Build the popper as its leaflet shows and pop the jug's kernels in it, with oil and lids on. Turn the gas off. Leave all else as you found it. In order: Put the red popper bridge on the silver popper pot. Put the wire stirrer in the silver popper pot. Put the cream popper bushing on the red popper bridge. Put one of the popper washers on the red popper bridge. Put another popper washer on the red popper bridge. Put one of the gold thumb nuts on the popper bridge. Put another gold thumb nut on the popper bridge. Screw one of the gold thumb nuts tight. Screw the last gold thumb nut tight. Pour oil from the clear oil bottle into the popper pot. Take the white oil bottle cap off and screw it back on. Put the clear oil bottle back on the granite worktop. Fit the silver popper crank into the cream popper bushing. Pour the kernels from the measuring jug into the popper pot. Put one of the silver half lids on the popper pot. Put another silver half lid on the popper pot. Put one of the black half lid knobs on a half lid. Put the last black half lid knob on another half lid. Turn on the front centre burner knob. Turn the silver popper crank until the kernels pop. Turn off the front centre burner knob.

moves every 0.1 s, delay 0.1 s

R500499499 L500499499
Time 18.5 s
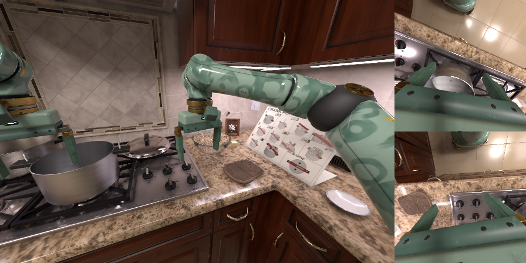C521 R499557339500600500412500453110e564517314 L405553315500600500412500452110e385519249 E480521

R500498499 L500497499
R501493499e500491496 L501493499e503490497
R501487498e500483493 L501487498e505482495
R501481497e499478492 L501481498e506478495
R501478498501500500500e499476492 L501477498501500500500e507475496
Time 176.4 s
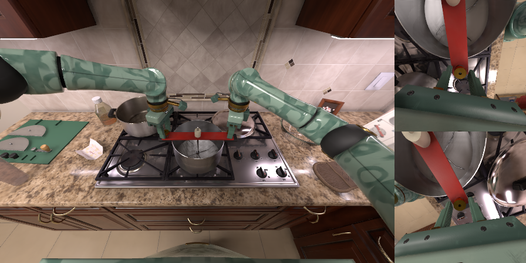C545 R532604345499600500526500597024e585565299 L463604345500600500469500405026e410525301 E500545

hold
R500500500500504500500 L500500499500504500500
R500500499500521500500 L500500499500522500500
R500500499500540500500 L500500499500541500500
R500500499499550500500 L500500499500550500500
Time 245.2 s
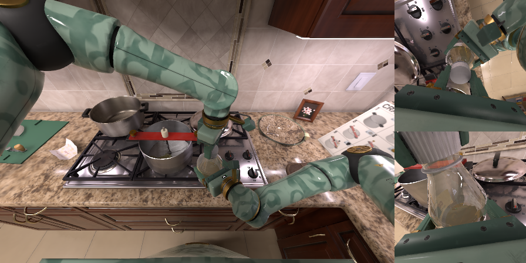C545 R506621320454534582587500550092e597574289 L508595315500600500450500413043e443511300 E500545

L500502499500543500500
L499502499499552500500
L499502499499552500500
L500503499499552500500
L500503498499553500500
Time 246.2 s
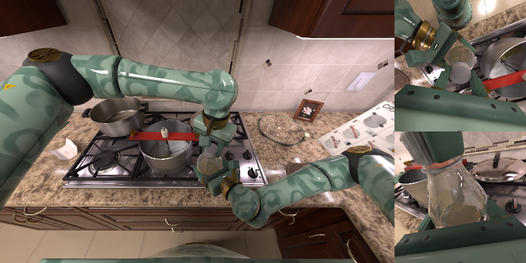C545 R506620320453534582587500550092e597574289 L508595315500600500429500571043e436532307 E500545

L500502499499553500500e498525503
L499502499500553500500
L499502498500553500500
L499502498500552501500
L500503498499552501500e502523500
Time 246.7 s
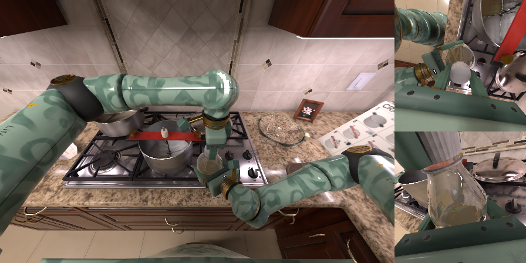C545 R506620320453534582587500550092e597574289 L508595315500600501518499598043e436542308 E500545

L500503499499553501500
L499502499500553500500
L499502499500553500500e502524498
L499502499500553500500
L500502499500552500500
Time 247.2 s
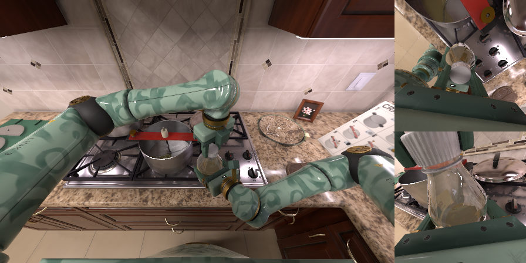C545 R506620320454534582587500549092e597574289 L508595315500600500591500542043e437554307 E500545

L500502499500553500500
L500502499500552500500e506522496
L500502499500553500500e505516497
L500502499500553500500e502508498
L499502499500550500500
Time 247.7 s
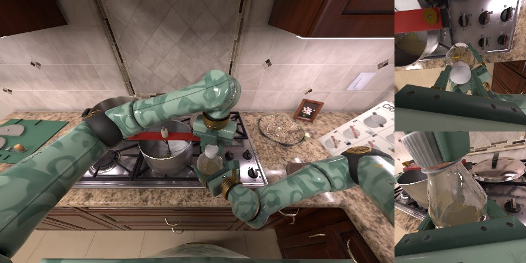C545 R506620320455534583588500547092e596575289 L508595315500600500588500452043e439561306 E500545

L499502499500534500500
L499502499500518500500
hold
L500501498
hold
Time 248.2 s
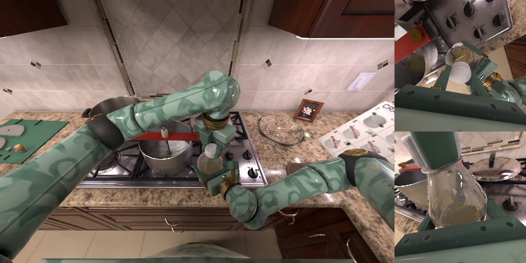C545 R506621321458535584589500545092e596577289 L508596315500600500573500432043e440562306 E500545

hold
L500501499500507500527
hold
hold
hold
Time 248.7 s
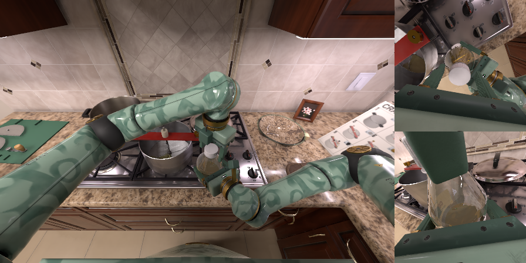C545 R506620320453534581587500550092e597574289 L508596315500600500570500429070e440563305 E500545

L499496499500499500500
L498481499500484500500
L494466500500469501500
L478469501500460500500
L460482503500457500500
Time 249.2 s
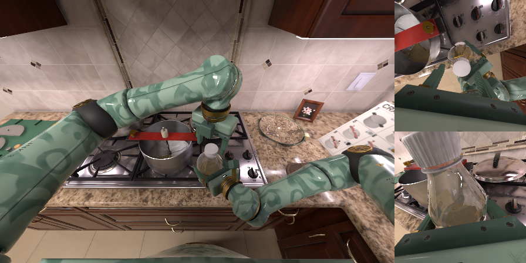C545 R506620320453534582587500550092e596574289 L504586315500600501591500459070e434549308 E500545

R499499499 L448493504499457500500
L444499504499458500500
L444502504499458500500e445490486
L445504504499457500500e447493482
L446509504499454501500e450495479
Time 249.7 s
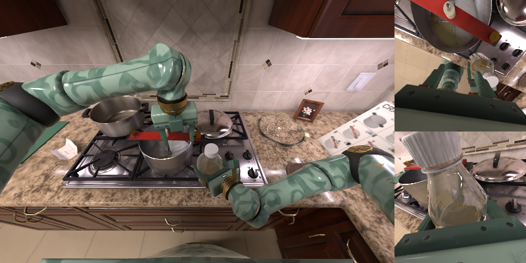C545 R506620320453535581587500550092e597574289 L476585318501600500593499536070e406542302 E500545

L447512504500451501500e455498477
L448515504500449501500
L449515504499449500500
L450515504499450500500
L454513503500453501500
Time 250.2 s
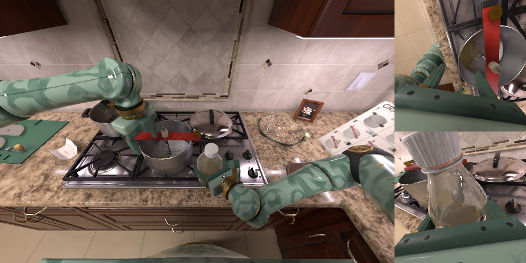C545 R506620320453535581587500550092e597574289 L448593320501600500527500596070e383541288 E500545

L471508502500471501500
L490503500500489501500
L499500500
L501499500
L500499500500501500500
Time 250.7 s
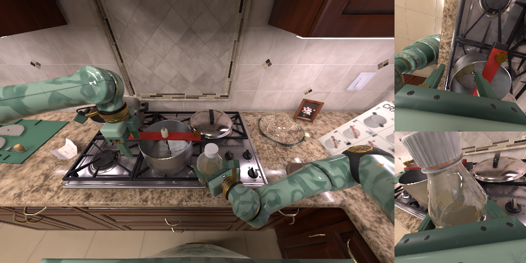C545 R506620320453535582587500550092e597574289 L440595321499600500500500600070e379541283 E500545

hold
B499501500
L501500499 B494506500
B486512500
B479518500
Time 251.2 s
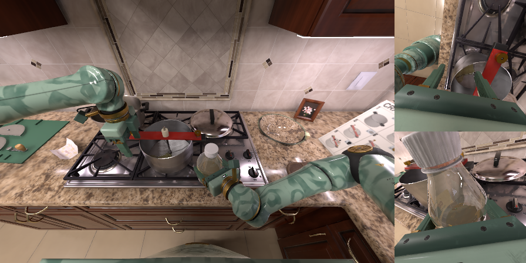C545 R505620320453535581587500550092e596574288 L440595320499600500501500600070e378541282 E500545

B473523500
B469527500
B467529500
B466530500
B467529500
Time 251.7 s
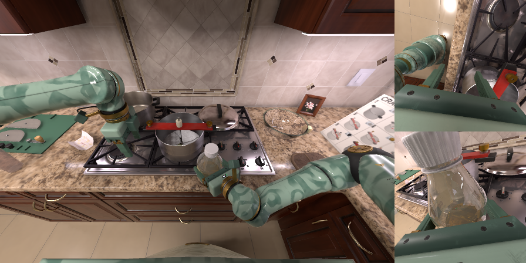C545 R506620320453535581587500550092e597574289 L441595321500600500501500600070e379541283 E500545

B470527500
B474523500
B480518500
B488511500
B495505500
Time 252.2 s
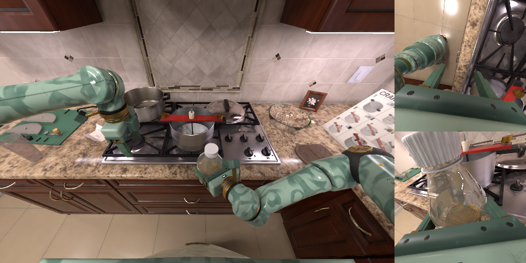C545 R506620320454534582587500549092e597574290 L441595321500600500501500600070e380541284 E500545

B500503501
B503506504
B506511508
B509515511
B512519514
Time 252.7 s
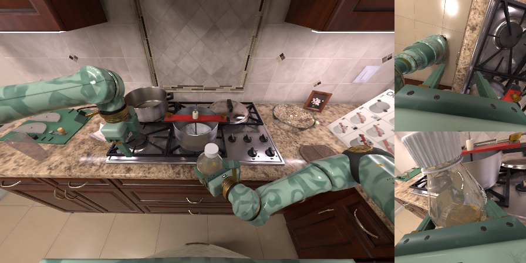C545 R506620320453534582587500550092e597574290 L441595321500600500501500600070e379541284 E500545

B515524516
B517528519
B519532522
B521535525
B522538527
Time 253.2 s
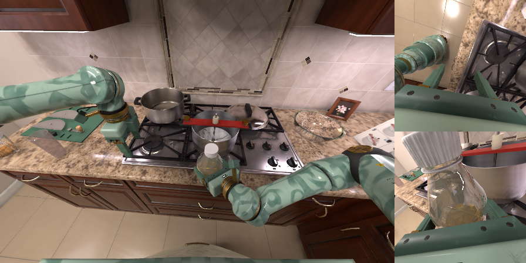C545 R506620320453534582587500550092e597574290 L441595321500600500501500600070e379541284 E500545

B524542529
B525544530
B527547532
B528549533
B529550535
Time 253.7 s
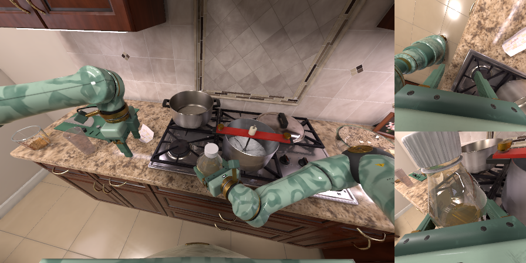C545 R506620320453534582587500550092e597574289 L441595321500600500501500600070e379541284 E500545

B529551535
B529552536
B530553536
B530552536
B530552536
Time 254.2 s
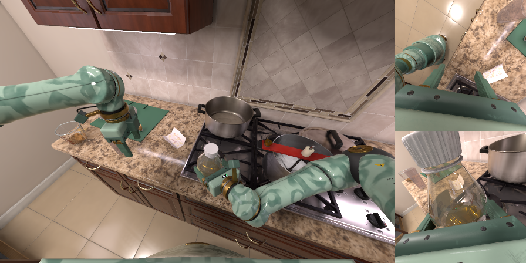C545 R506620320454535582587500550092e597574289 L441595321500600500501500600070e379541283 E500545

B529551535
B528550534
B527548533
B526545531
B525543530
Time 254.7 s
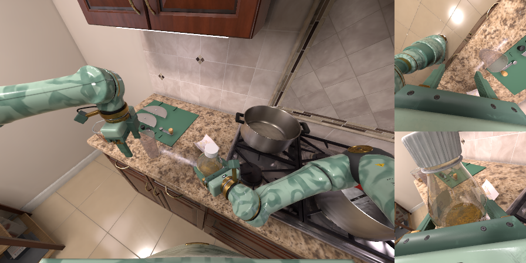C545 R506620320454535582587500550092e597574289 L441595321500600500501500600070e379541283 E500545

B523540528
B521537526
B520534523
B518530520
B515526518
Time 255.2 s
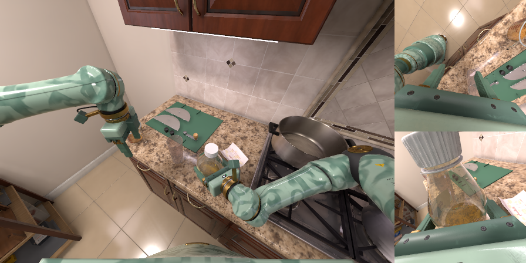C545 R506620320454535582587500550092e597574289 L441595321500600500501500600070e379541283 E500545

B513522515
B510517512
B508513509
L501499499 B505509506
hold
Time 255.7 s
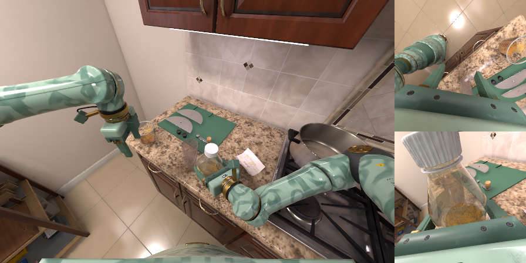C545 R506620320454535582587500550092e597574289 L441595321500600500501500600070e379541283 E500545

hold
hold
hold
hold
hold
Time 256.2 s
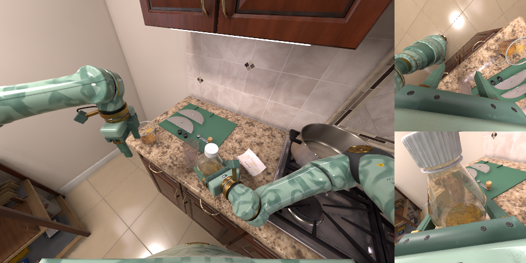C545 R506620320453535582587500550092e597574289 L441595321500600500501500600070e379541283 E500545

hold
hold
R516497514
R532496529
R540495536500501500500
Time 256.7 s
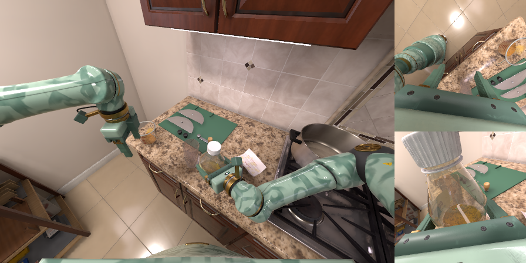C545 R512619326453534581587500550092e603568288 L441595321500600500501500600070e379541283 E500545

R541496537500504500500
R539497535500508500500e516482492
R538497534500511499500
R538498534500515499500
R539498534501517500500
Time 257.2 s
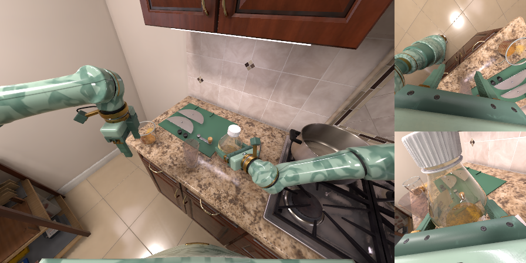C545 R533618345467535588593500535092e611560284 L441595321500600500501500600070e379541283 E500545

R540499534501517500500
R539499533500517500500
R539499533500518500500e497499503
R539499532500518500500e494498506
R539498532500517500500
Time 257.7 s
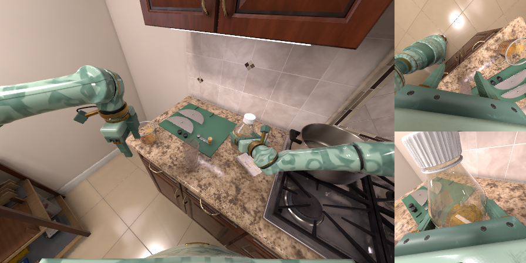C545 R555618363496534594600500504092e610560284 L441595321500600500501500600070e379541283 E500545

R539499532500517500500
R539499532500518500500
R539499532500518500500
R539499531500517500500
R539499531500517500500
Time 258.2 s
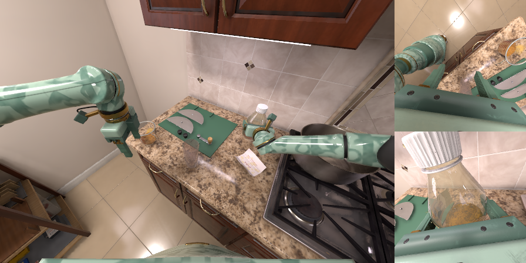C545 R576618381525534591596500473092e605561288 L441595321500600500501500600070e379541283 E500545

R538499530500517499500e480502515
R537500530500517499500e476503516
R535505528500516500500e472508516
R530512524500514500500
R519520515500510500500
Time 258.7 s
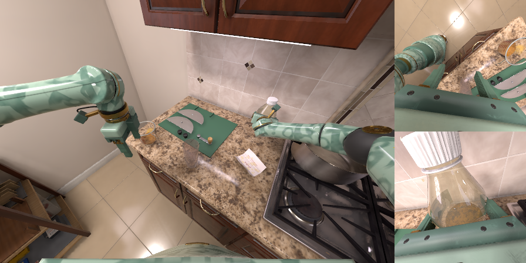C545 R596621397551534579584500446092e592565296 L441595321500600500501500600070e379541283 E500545

R507527505
R501532500
R499531498
R498522498
R498511499
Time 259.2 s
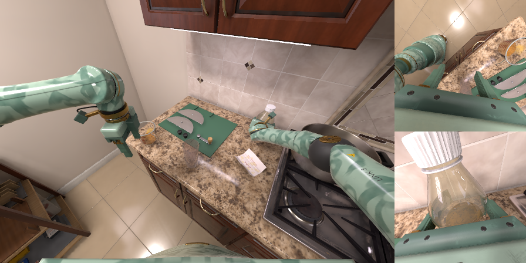C545 R598635398553534577582500443092e580575297 L441595321500600500501500600070e379541283 E500545

R499505499
R499504499
hold
R500501499500501500519
hold
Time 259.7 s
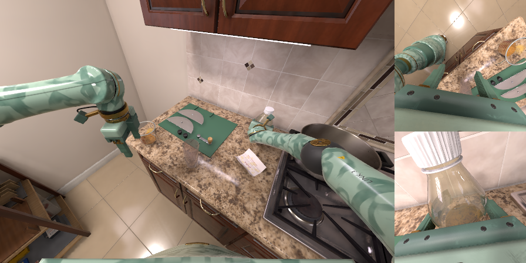C545 R598637398554534577582500443109e578577297 L441595321500600500501500600070e379541284 E500545

R500501499
hold
hold
hold
R491498487
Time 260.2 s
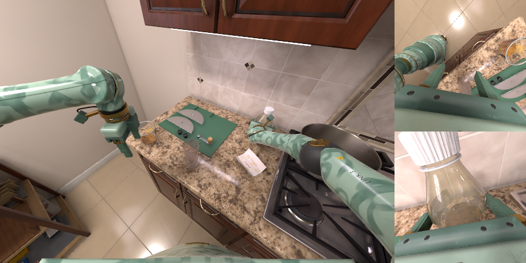C545 R598637398554534577582500443110e577577297 L441595321500600500501500600070e379541284 E500545

R482496474
R480492468e531488493
R479490468
R477482467499500501500
R477475465498502502500
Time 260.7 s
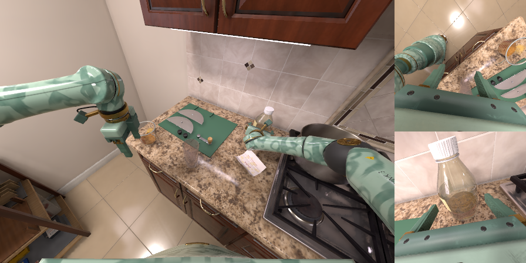C545 R587633382553535577582500443110e593572293 L441595321500600500501500600070e379541283 E500545

R480467465497505506500
R483463466495508511500
R485461468493511514500e516483495
R485462468491513515500e511483498
R484465466490514517500e508485499
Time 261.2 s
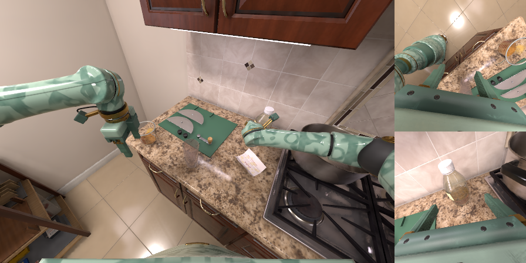C545 R577614365555553564571509431110e603564289 L441595321500600500501500600070e379541284 E500545

R482468462489516520500e506485500
R481474459487517523500e505481501
R479480457486518524500
R478485458486519524500
R478488458486520525500
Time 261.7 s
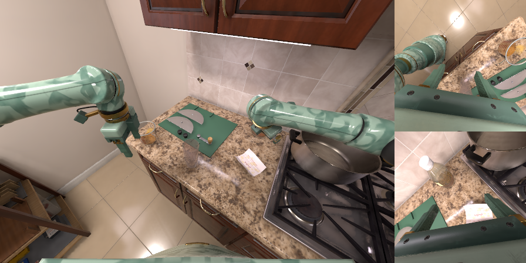C545 R567602343541584534541516410110e606554289 L441595321500600500501500600070e379541284 E500545

R478489458485519525500
R477488457485519525500
R475487458485519525500
R476487461486518524500
R485491476491512516500
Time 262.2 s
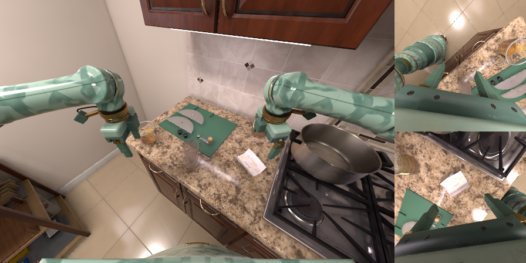C545 R554596322506600504504503400110e613548284 L441595321500600500501500600070e379541284 E500545

R494496491
hold
hold
hold
hold
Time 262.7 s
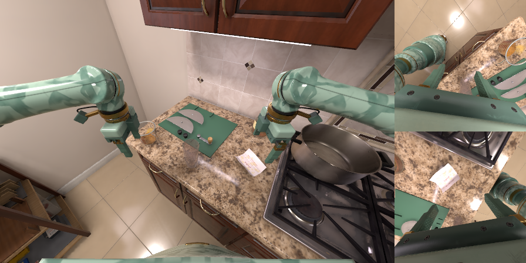C545 R553595320500600500500500400110e614547283 L441595321500600500501500600070e379541283 E500545

B500500497
B500500488
B500500475
B500500461
B500500449
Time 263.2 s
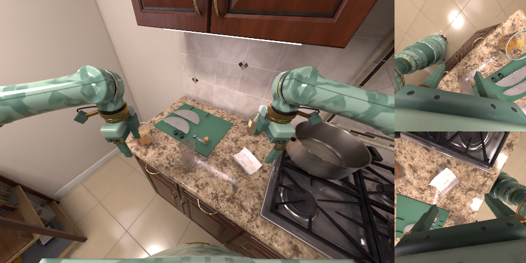C545 R553595320500600500500500400110e614547283 L441595321500600500501500600070e379541283 E500545

B500500440
B500500432
B500500427
B499500424
B499500424
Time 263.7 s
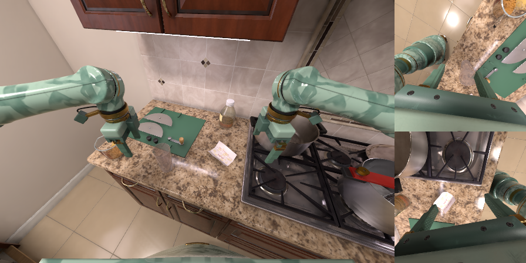C545 R553595320500600500500500400110e614547282 L441595321500600500501500600070e379541283 E500545

B500500428
R500499499 B500500433
B500500441
B500500451
B500500463
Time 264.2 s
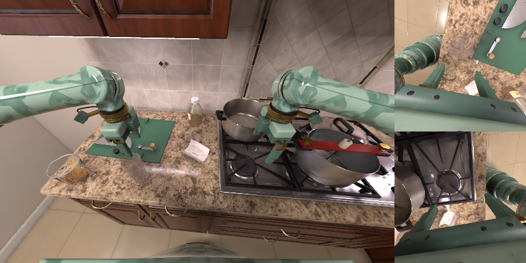C545 R553595320500600500500500400110e614547282 L441595321500600500501500600070e379541283 E500545

B500500476
B500500489
hold
hold
hold
